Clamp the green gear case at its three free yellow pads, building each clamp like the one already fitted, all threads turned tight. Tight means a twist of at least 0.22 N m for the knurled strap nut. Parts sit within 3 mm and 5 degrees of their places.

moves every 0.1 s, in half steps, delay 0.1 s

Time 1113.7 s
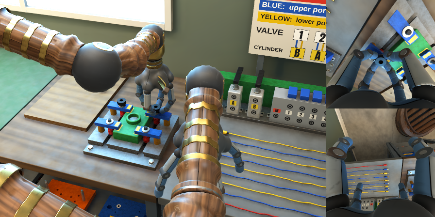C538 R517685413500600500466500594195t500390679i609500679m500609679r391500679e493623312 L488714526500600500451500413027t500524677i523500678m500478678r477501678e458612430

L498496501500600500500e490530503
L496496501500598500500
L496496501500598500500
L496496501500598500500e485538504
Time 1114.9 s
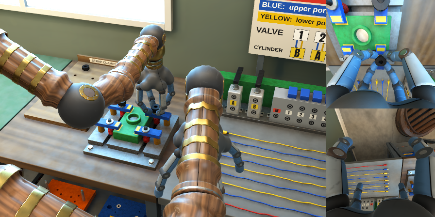C538 R517685413500600500466500594195t500390679i609500679m500609679r391500679e493624312 L488714526500600500465500594027t500524677i524500678m500478678r477500678e446638430

hold
hold
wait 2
L499494502
L499492502500500500500
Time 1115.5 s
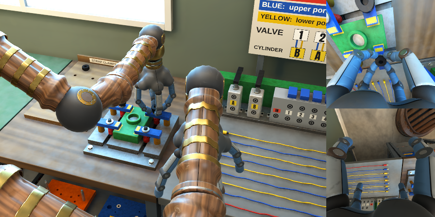C538 R517685413500600500466500594195t500390679i609500679m500609679r391500679e493624312 L488714526500600500477500597027t500524677i524500678m500478678r477500678e444641431

Li472503483r526499485
L496492501
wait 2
Lt500489495i483502491m501516492r516500492
L496492501500498500500t500498499i497500499m500503499r503500499
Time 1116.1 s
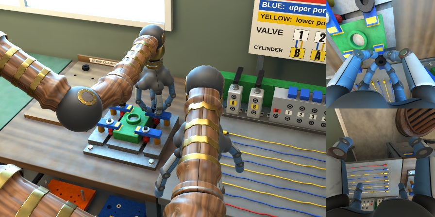C538 R517685413500600500466500594195t500390679i609500679m500609679r391500679e493624312 L488714526500600500477500597027t500524677i524500678m500478678r477500678e444641431

Lt500501500i501500500m500499500r499500500
L496494501500496500500t500501499i501500499m500499499r499500499
L496496501500488500500t500502499i501500499m500499499r499500499
L498500501500476500500i502500499m500498499r498500499e511482503
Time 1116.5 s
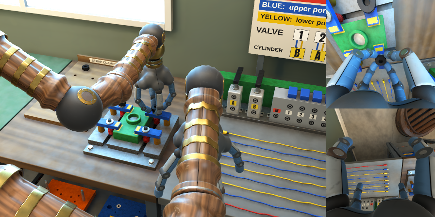C538 R517685413500600500466500594195t500390679i609500679m500609679r391500679e493624312 L487713526500600500474500597032t500527678i526500679m500475679r474500678e445640430

L499500502500446500500t500502500i502500500r498500500
L498500501500416500500t500501500e525460500
L496500501500402500500t500499500
L498498501500400500500t500499500i501500500m500499500r499500500e527456501
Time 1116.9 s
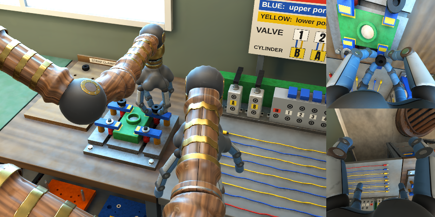C538 R517685413500600500466500594195t500390679i609500679m500609679r391500679e493623312 L488714526500600500432500574036t500528677i528500678m500473678r473500678e448634430

L496498501500400500500t500501501i502500501m500497501r498500501
L496498501500400500500e524456504
L496498501500402500500t500502501i502500501m500497501r498500501
L500498500500402500500i502500500e519464507
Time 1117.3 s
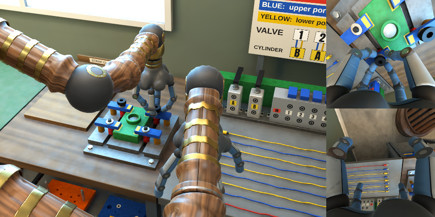C538 R517685413500600500466500594195t500390679i609500679m500609679r391500679e493624312 L487714526500600500400500506039t500529678i529500679m500471679r471500679e453625429

L498498501500400500500
L498498501500400500500r499500500e519462509
L497498503500400500500t500501500
L498498501500400500500e516466512
